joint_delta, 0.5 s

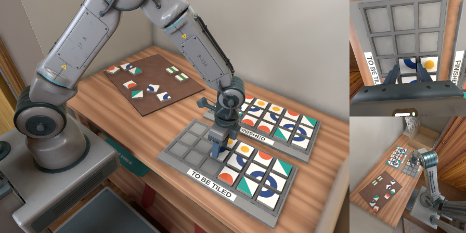R joints 31 37 -19 107 18 39 25, 401 -357 865, -1 0 -100, 100 7 -1, 51. Torso joints 507. Base. Camera -75 -561 1456, 57 47 -67, 64 -77 0

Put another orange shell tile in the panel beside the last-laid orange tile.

R403411522600450481488508 B500500500
